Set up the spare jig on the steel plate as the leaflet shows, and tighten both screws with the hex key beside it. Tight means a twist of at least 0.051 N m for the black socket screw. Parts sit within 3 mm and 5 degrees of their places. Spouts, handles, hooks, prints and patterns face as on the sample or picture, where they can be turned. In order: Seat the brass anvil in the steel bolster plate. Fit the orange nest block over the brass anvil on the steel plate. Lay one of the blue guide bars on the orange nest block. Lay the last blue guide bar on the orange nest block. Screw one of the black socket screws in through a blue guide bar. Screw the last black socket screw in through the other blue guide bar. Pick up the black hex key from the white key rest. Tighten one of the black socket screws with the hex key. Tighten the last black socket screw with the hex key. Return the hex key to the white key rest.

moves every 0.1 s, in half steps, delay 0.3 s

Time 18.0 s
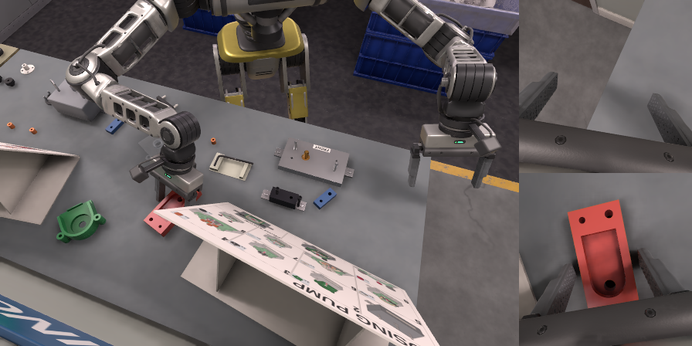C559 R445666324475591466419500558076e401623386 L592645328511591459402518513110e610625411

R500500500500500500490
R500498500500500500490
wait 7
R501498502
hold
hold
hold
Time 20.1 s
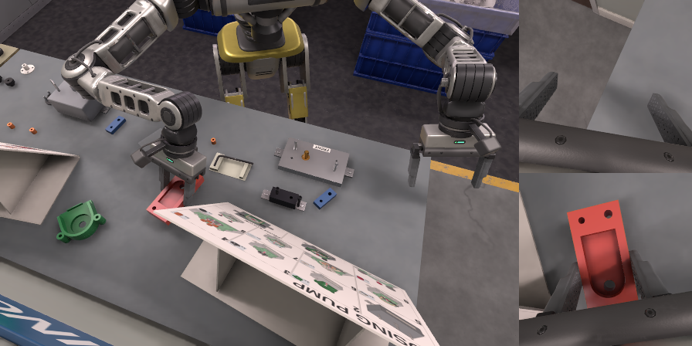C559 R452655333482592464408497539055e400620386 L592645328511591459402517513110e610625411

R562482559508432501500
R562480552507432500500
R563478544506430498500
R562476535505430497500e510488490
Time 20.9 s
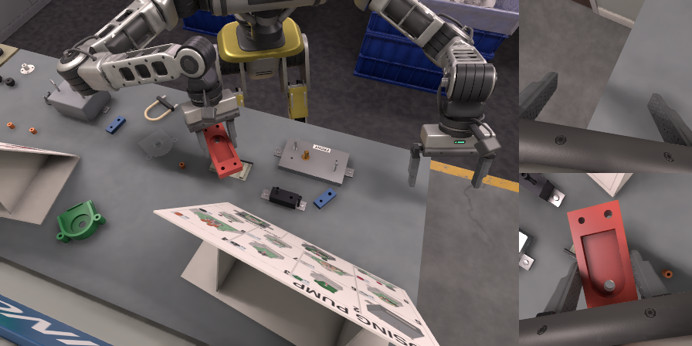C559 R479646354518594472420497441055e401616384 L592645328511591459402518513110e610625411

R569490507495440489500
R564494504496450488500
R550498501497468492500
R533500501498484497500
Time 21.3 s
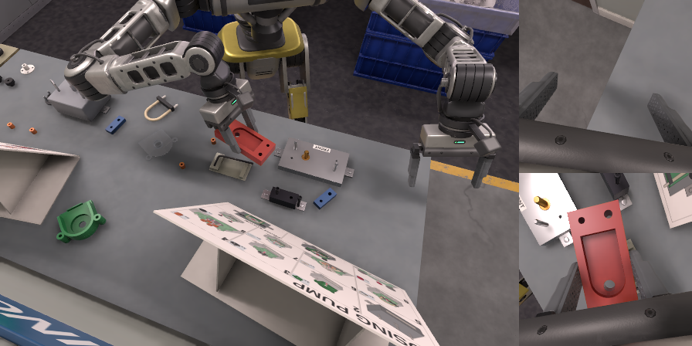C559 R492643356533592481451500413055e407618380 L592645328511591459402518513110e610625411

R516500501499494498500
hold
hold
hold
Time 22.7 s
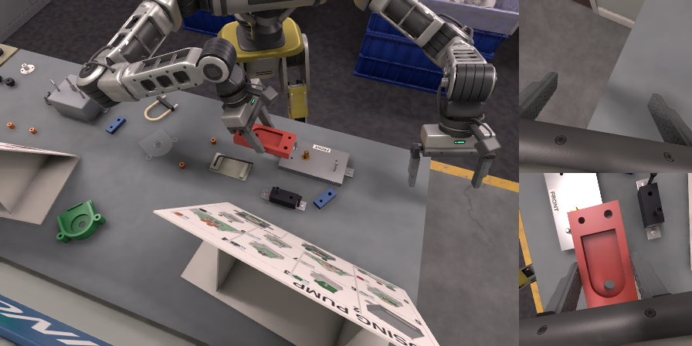C559 R500644356540591486466500406055e412619378 L592645328511591459402518513110e610625411

R568512498
R589514498
R601512497
R593512495499498498500
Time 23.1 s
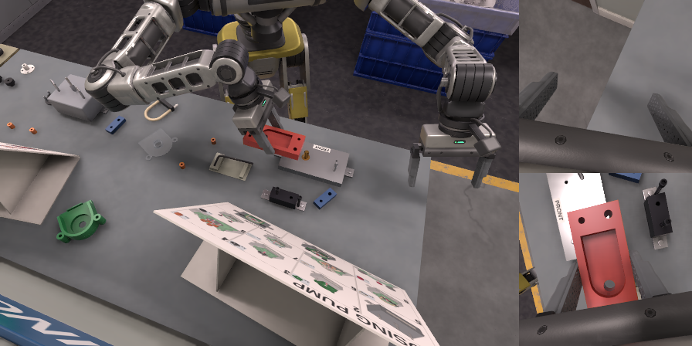C559 R511646356539591485466499406055e420620374 L592645328511591459402518513110e610625411

R573516495
R540522498500500497500
R514524500
R502522499
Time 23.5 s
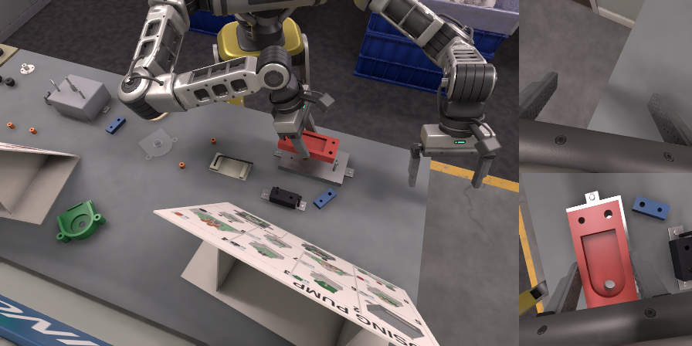C559 R530650355539591485467499406055e438620370 L592645328511591459402518513110e610625411

R500520500
R498528501
R497536500
R500532500
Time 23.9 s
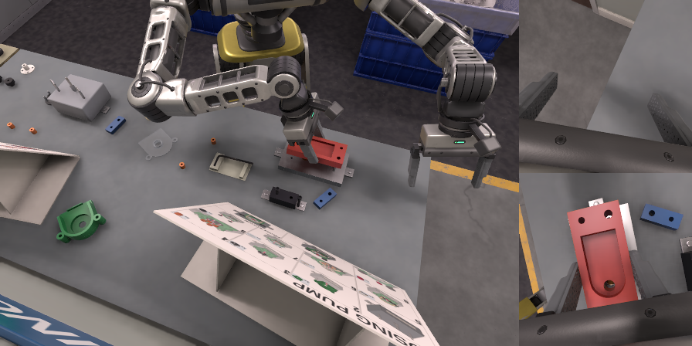C559 R530654355540591486466500406055e439623370 L592645328511591459402518513110e610625411

R500526500
R500514500
hold
hold
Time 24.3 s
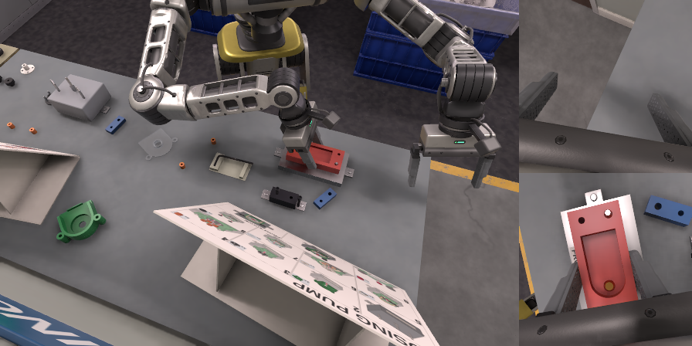C559 R530661355540591486466500406055e438627371 L592645328511591459402517513110e610625411

R500500500500500500512
hold
hold
hold
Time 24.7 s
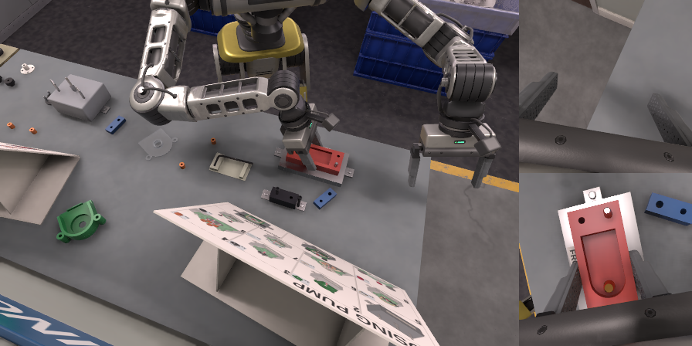C559 R530662355540591485466500406067e438627371 L592645328511591459402518513110e610625411

R496494501
R492484503
R482468506
R469454508
R442454512506506501508
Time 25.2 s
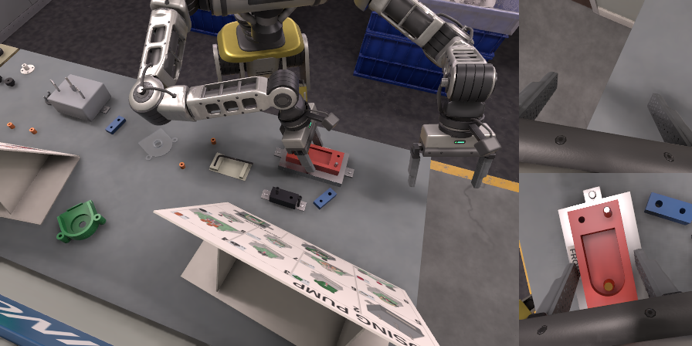C559 R529659356540591486466500406067e438626371 L592645328511591459402518513110e610625411

R413464515511518502500
R392480518517534503500
R385494521524550503500
R385502521529562506500
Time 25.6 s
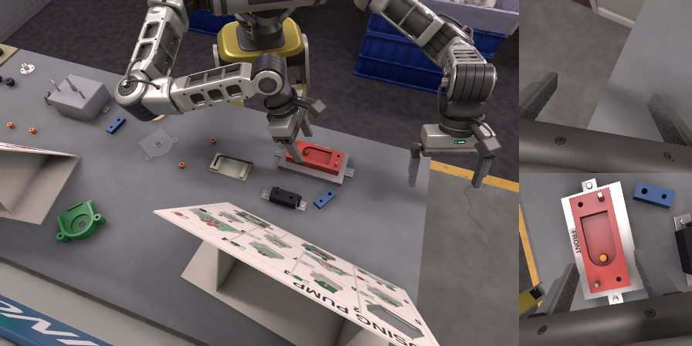C559 R514650359538591486458504410075e427622372 L592645328511591459402517513110e610625411

R391504519530568508500
R396506520529570509500
R400508522527570510500
R403508522524572510500
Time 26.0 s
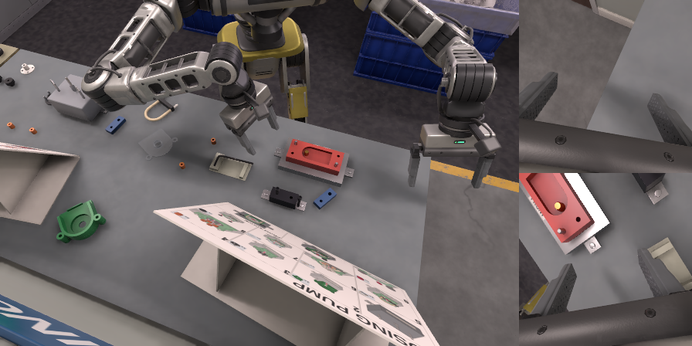C559 R493650362530595489426516435075e409622380 L592645328511591459402517513110e610625412

R404508524523572511500
R407506525521572512500
R411506524519572513500
R413506523518572514500
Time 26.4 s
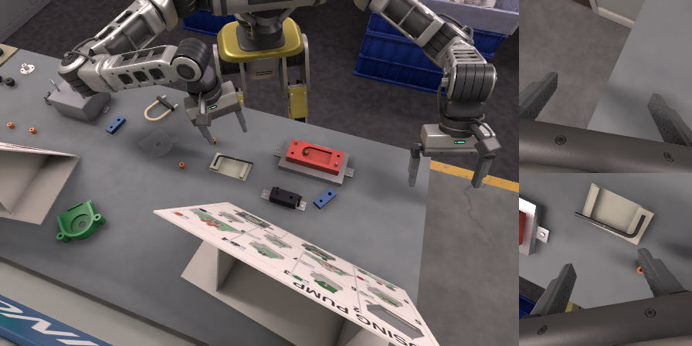C559 R471652367519598494403518486075e395619390 L592645328511591459402517513110e610625412

R413504523516572516500
R413502523513572515500
R416502523510572517500
R417500522508572519500
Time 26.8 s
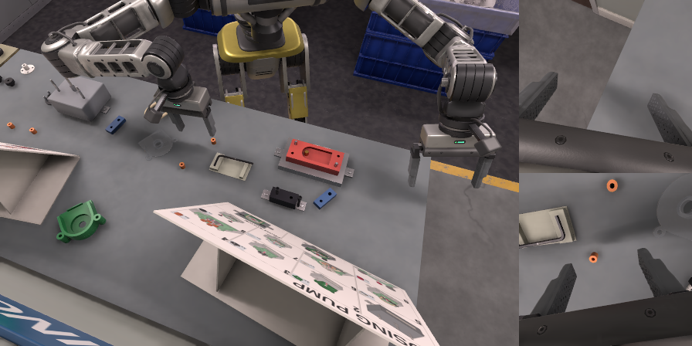C559 R452653372507600500409506540075e385616402 L592645328511591459402517513110e610625411

R419500521507572520500
R419500521503572522500
R419498521502572523500
R422498518499572523500
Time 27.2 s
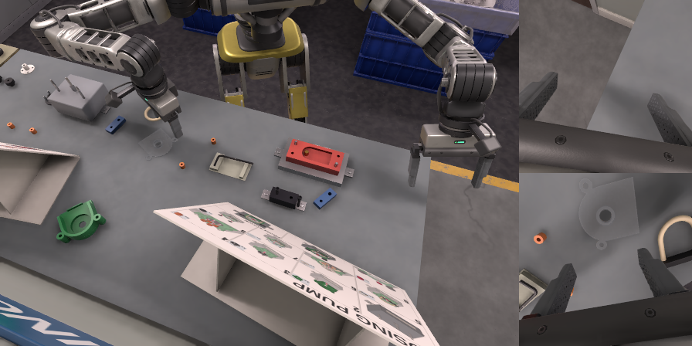C559 R432653377494600506449491586075e378611414 L592645328511591459402517513110e610625411

R424500517497570524500
R427502518494570526500
R430504518493570527500
R432512519491564526500
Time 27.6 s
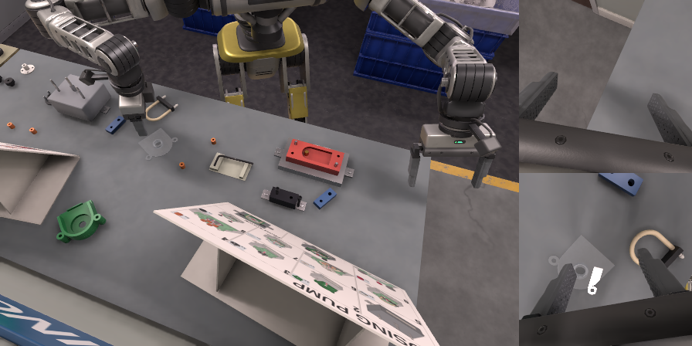C559 R415653381481597512502488599075e374607425 L592645328511591459402517513110e610625411

R434522518492552523500
R447528516494536516500
R471528511497516507500e499498516
R489522505
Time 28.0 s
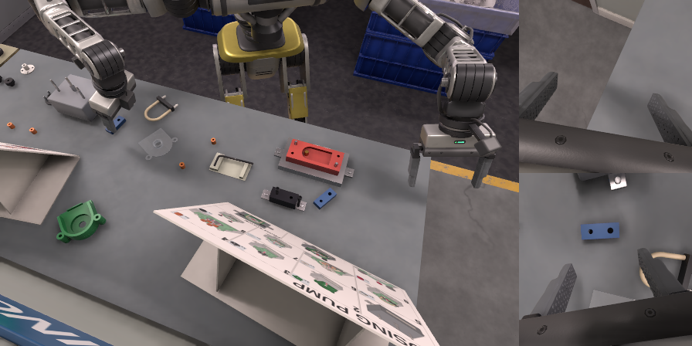C559 R401655385471594516543498590075e373603433 L592645328511591459402517513110e610625411

hold
hold
hold
hold
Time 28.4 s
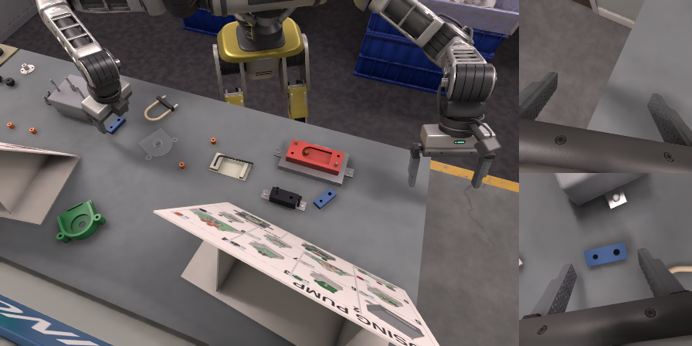C559 R397660387469594518549500587075e373603435 L592645328511591459402518513110e610625411

hold
hold
R502500499
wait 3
R495512503
R490526507
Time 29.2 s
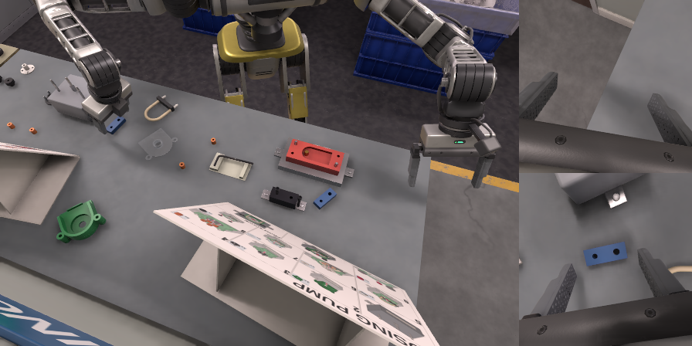C559 R398660386469594517549500587075e373603435 L592645328511591459402518513110e610625411

R489532508
R489528505
R492516503
R497506502
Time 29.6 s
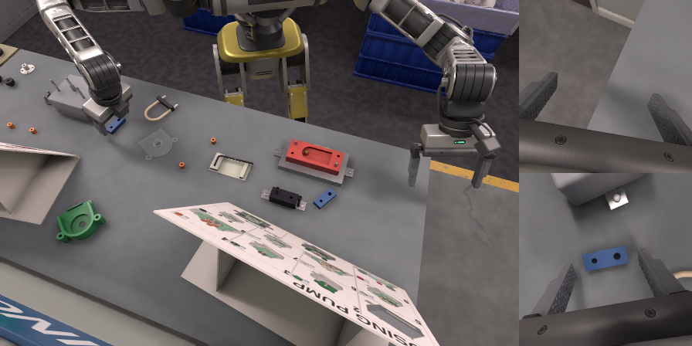C559 R396665388469594517549500587075e373602437 L592645328511591459402517513110e610625411

hold
R500500500500500500460
R500500500500500500460
R500500500500500500460
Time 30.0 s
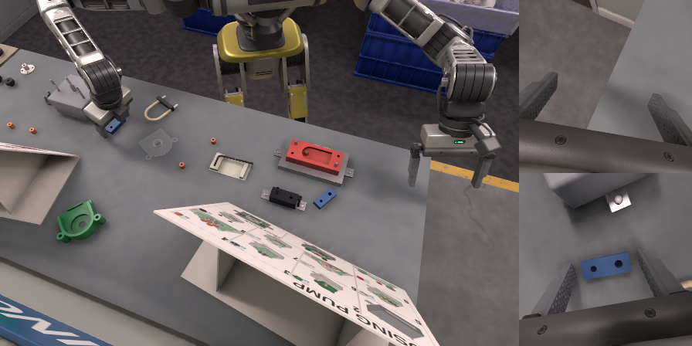C559 R395666388469594517549500587075e373602437 L592645328511591459402517513110e610625411

R500500500500500500490
R500500500500500500490
R500500500500500500490
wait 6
R500486500
R503472498500498500500
R523462491504486495500
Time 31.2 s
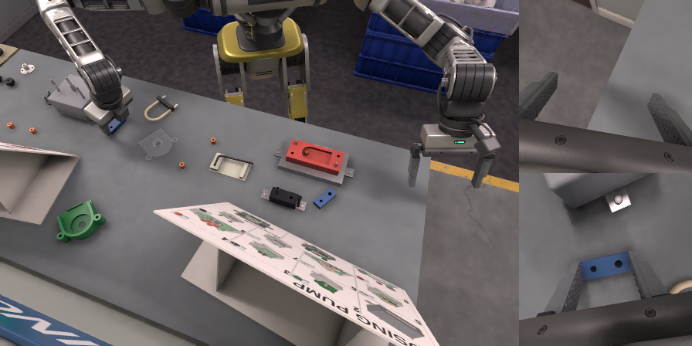C559 R395666388469594517549500587055e373602437 L592645328511591459402518513110e610625411

R545458480506468488500
R562462473506452481500
R573472468507440478500
R580482465507436478500
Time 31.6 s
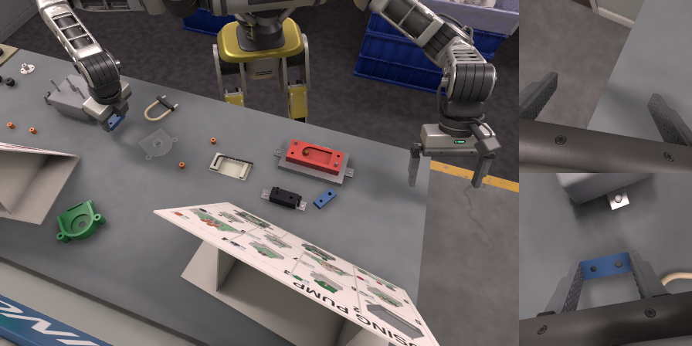C559 R402658385472595515534495594055e373603435 L592645328511591459402518513110e610625411

R585486464505434477500
R589488466504434478500
R593488465500432480500
R595490464500432483500e533520422
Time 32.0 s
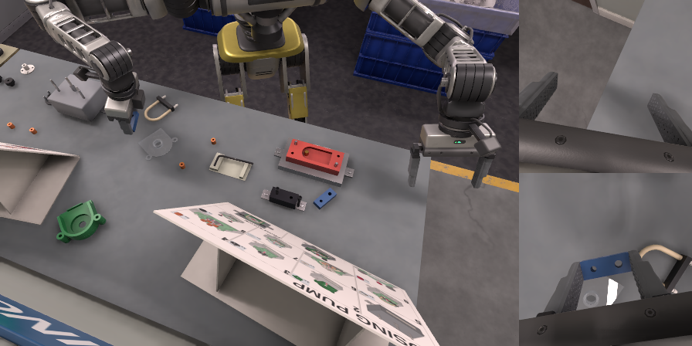C559 R417654378481598509491489599055e375608423 L592645328511591459402518513110e610625411

R598490465500432483500
R598492469497432482500
R600492471496432483500
R601492472494432485500
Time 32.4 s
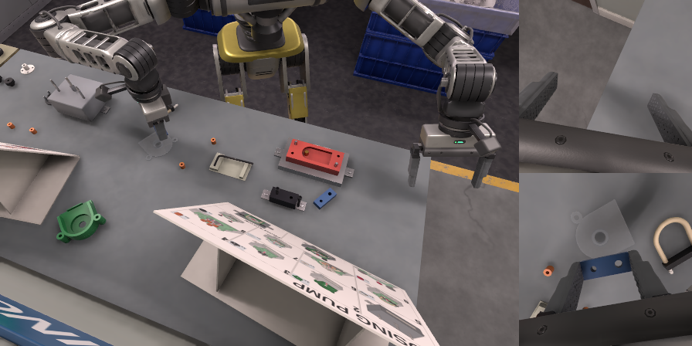C559 R441651370493600503437494577055e382613406 L592645328511591459402518513110e610625411

R602492474492432486500
R601492477491432487500e551492444
R601494480489432488500e558486447
R601494480487432489500
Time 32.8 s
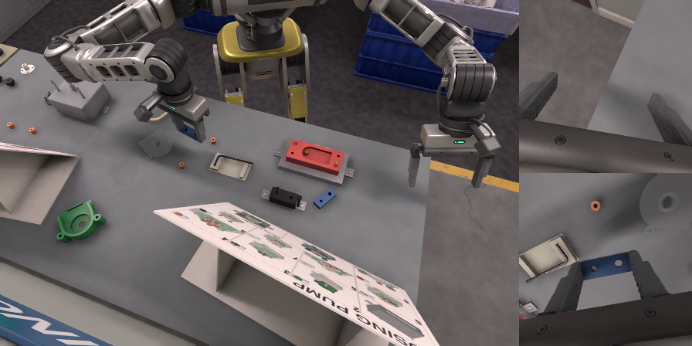C559 R460650365503600498409503541055e394617391 L592645328511591459402518513110e610625411

R602494481487432489500
R600496482486432490500
R602498484483432490500
R600498482481432491500
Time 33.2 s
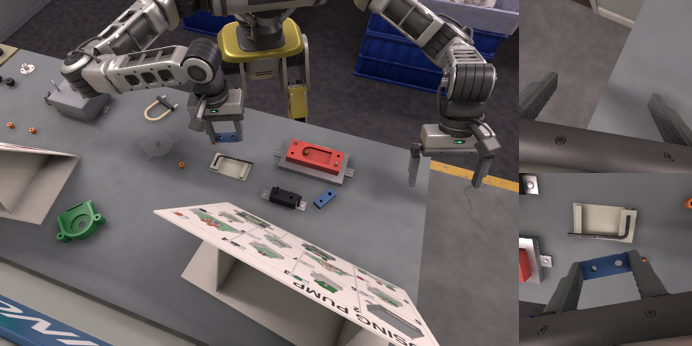C559 R482649361513599494401512490055e408616380 L592645328511591459402518513110e610625411

R602498481480432492500
R603498483478432493500
R603500483478434493500
R608500479479438495500
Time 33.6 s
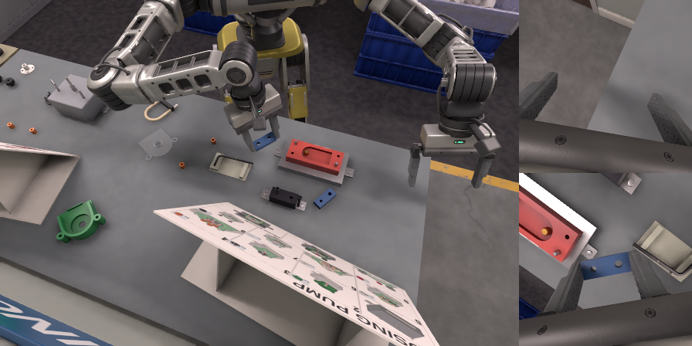C559 R504648357523597490420513441055e424617372 L592645328511591459402518513110e610625411

R611502480479444495500
R603502483485460496500
R587502485490478497500
R561502489496490498500
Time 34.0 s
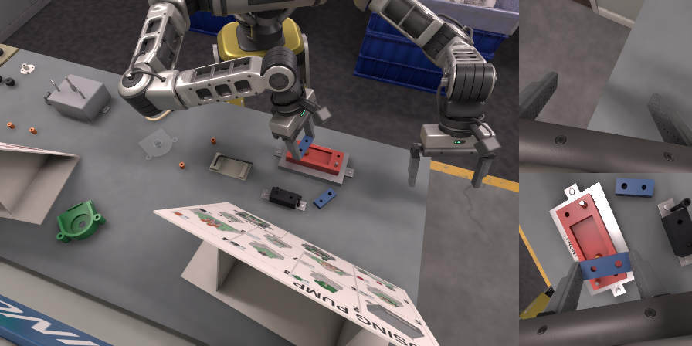C559 R531649353532594488460503409055e442616369 L592645328511591459402518513110e610625411

R536502492
R515500494499500498500
hold
hold
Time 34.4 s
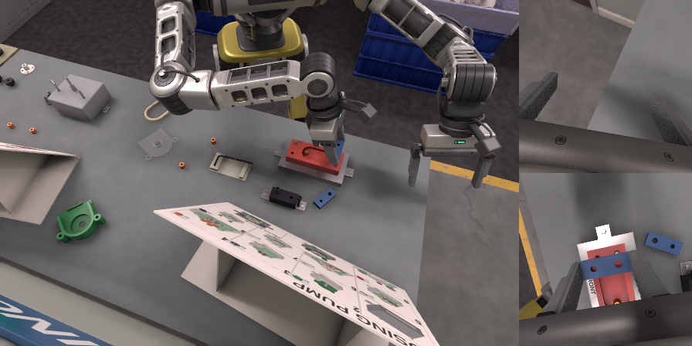C559 R542649351534593488466500406055e455615369 L592645328511591459402518513110e610625411

hold
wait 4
R500512500
R500524500
R500526500
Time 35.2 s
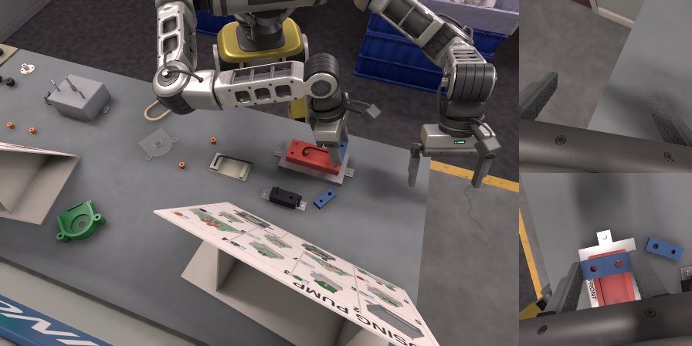C559 R543649351534593488466500406055e455615369 L592645328511591459402518513110e610625411

R500522500
R500522500
R500520500
R498512501
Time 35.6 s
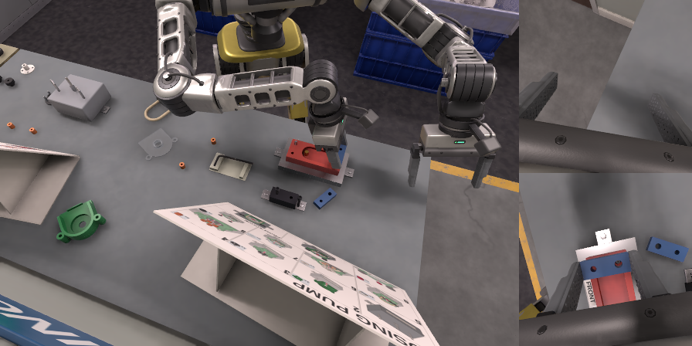C559 R543653351534593488466500406055e454617369 L592645328511591459402518513110e610625411

hold
hold
R500502500501500502513
hold
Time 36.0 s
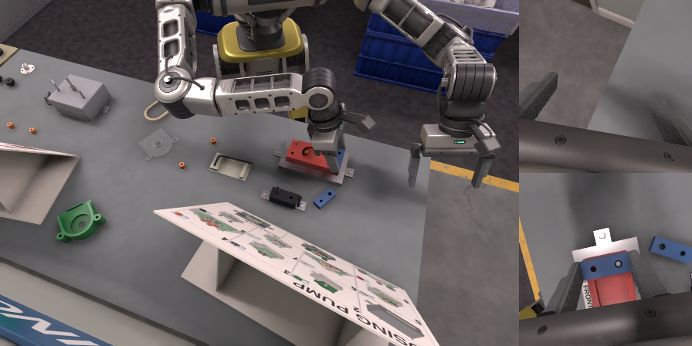C559 R543656351534593488466500406055e454619369 L592645328511591459402517513110e610625411

hold
hold
R498498501 L498500501500500500460
R497488502 L488502501500500500460
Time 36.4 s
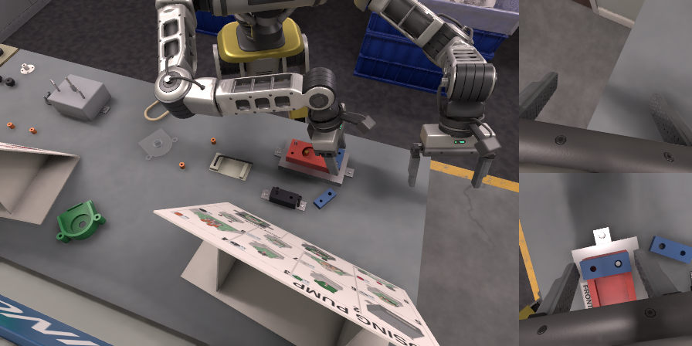C559 R543657351534593488466500406068e454619369 L592645328511591459402518513110e610625411

R488474504 L477504502501502502460
R467460502498502501500 L455510502504512502471
R440456496495504503500 L432514504505524504500
R410472488493508507500 L407518507506536508500
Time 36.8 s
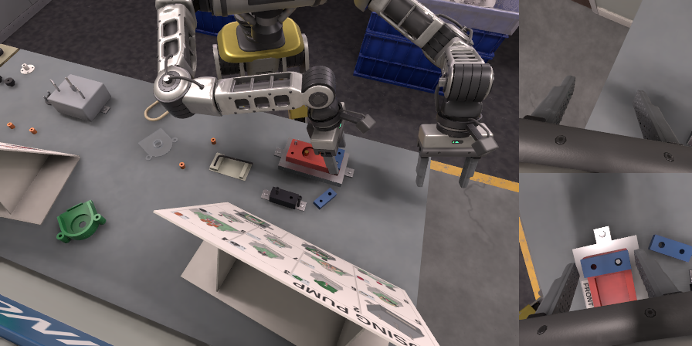C559 R541653352534593488466500406068e453618369 L589646328510591459402517514046e609626411

R386494481491510511500 L391520509507544510500
R373504477489512513500 L385520511505550511500
R372504478489514513500 L382518513504552512500
R371498481486514512500 L381514516503550515500
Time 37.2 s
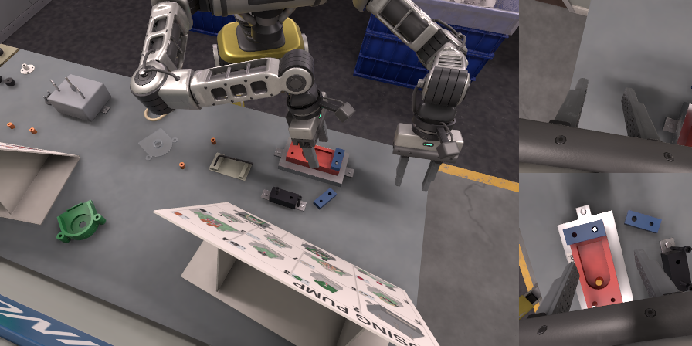C559 R523648349528594481462493408068e439614369 L571650329496593462408511538042e605628407

R371494481486514512500 L387512517502548513500
R372490483486514512500 L410522508500538510500
R375488483485514510500 L436534499499524508500
R388490484487512509500 L464534494499512506500
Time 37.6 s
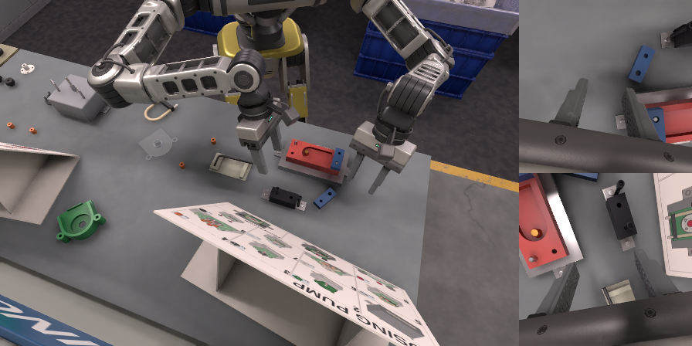C559 R492648344516593468452479415068e417613375 L543653333472592471431502572042e597631403

R406492488490508507500 L484526494
R435496492493506505500 L495514496
R459498495
R482498498 L502500499
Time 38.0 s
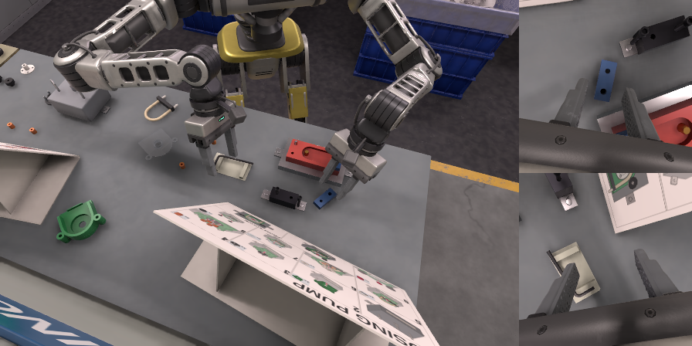C559 R471646341509591459448470420068e399612385 L536659332467591473437500577042e593635401

R494500499
hold
hold
L495512496
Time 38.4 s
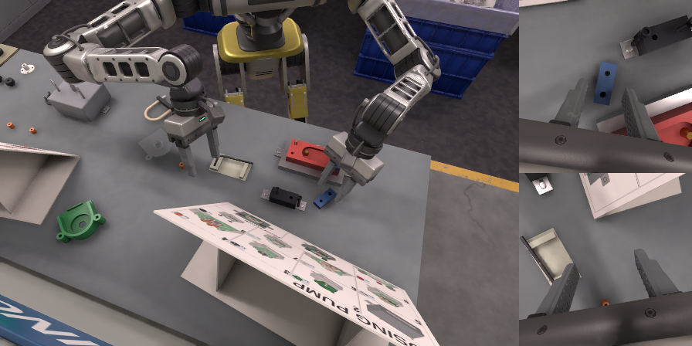C559 R465645341508591458447468421068e395611389 L536660331467591473437500577042e593635401

L491524494e487514499
L490530493
L490526493
L495516496
L499506498
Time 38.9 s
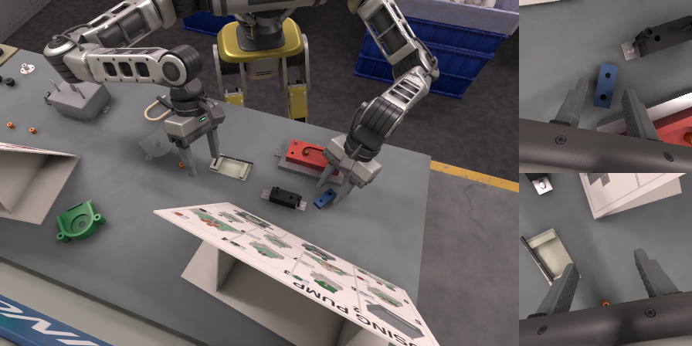C559 R465645341507591458447468421068e395611389 L535663330467591473437500577042e591637401

hold
L500500500500500500460
L500500500500500500460
L500500500500500500470
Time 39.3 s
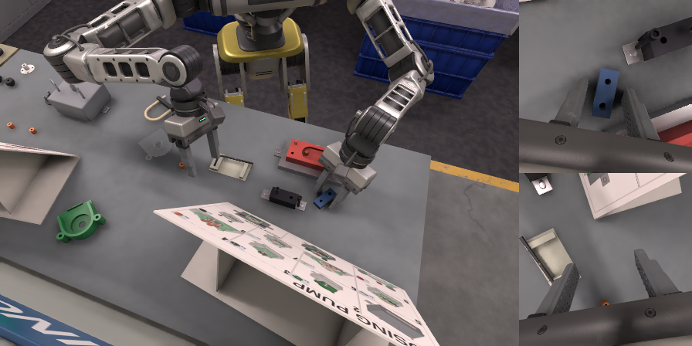C559 R465645341508591458447468421068e396611389 L534666330467591473437500577042e590638401

hold
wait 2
L500490500
L498476501500498500500
L493458510500492497500
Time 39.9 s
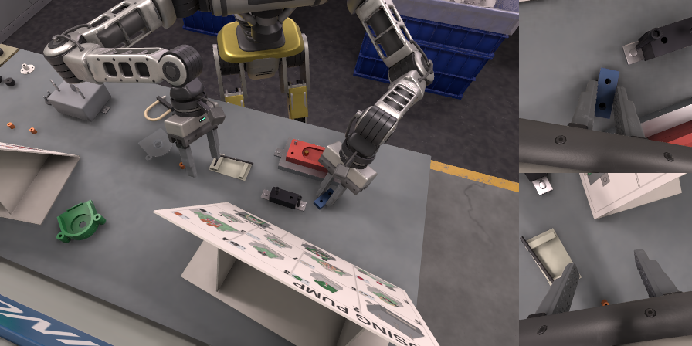C559 R465645341508591458447468421068e396611389 L534666330467591473436500577021e590638401

L483446524502484496500
L466444546501472494500
L454452567499460496500
L450464582499454498500
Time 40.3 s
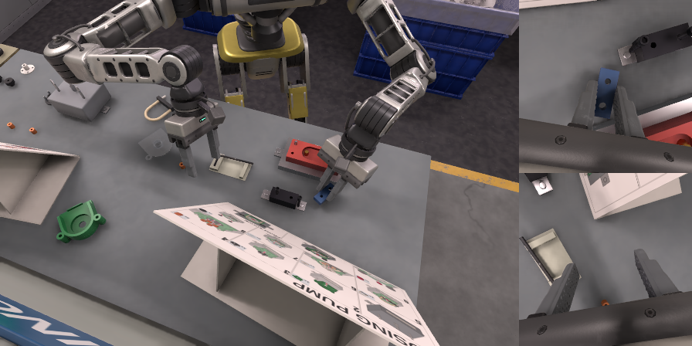C559 R465645341508591458447468421068e396611389 L532658332470591472432501573021e590635400

L455474586498454501500e489492491
L462486578501460504500e497478490
L469492564500468507500e503470490
L478498545501482504500e504474492
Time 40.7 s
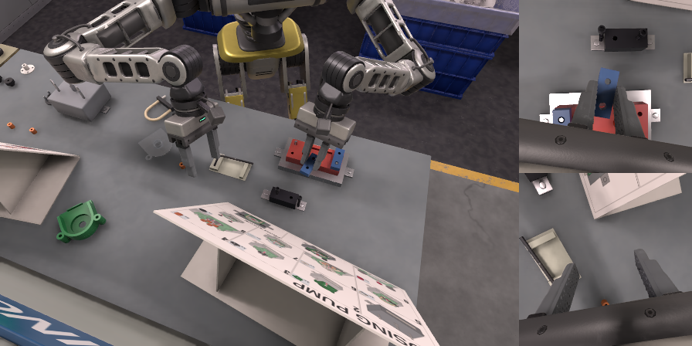C559 R465645341508591458447468421068e396611389 L521649351484591462411503545021e588634398

L486500529501492502500e501484494
Le500492497
L498500504
hold
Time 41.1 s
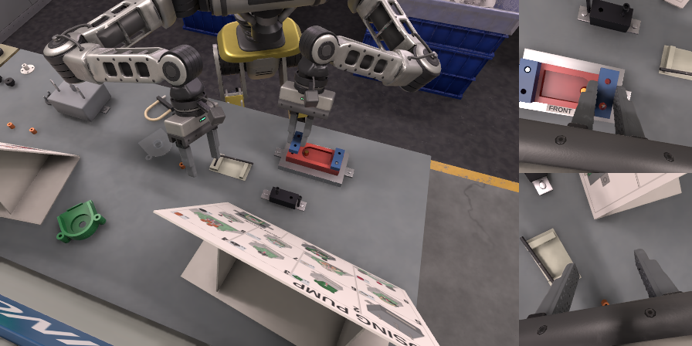C559 R465645341508591458447468421068e396611389 L517649359486591460406500533021e589628396

hold
L500512500
L498524501
L500526500
L500522500
